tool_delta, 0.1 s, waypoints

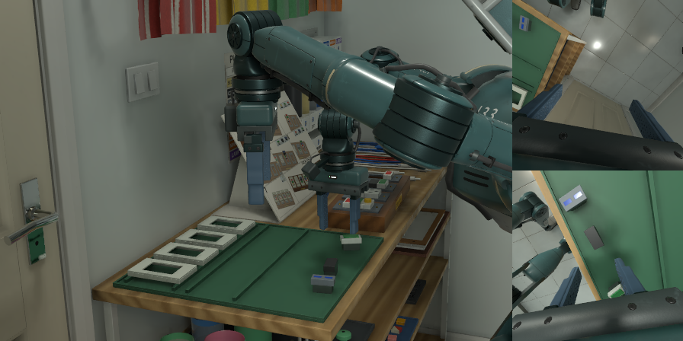R 153 475 1348, 1 100 0, -86 1 52, 56. L -2 273 963, 0 100 0, -9 0 -100, 110. Base. Camera 1396, -1 26 97, 100 3 0

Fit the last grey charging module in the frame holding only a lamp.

R583484502501501477500 L500500501500500500500 B500500500
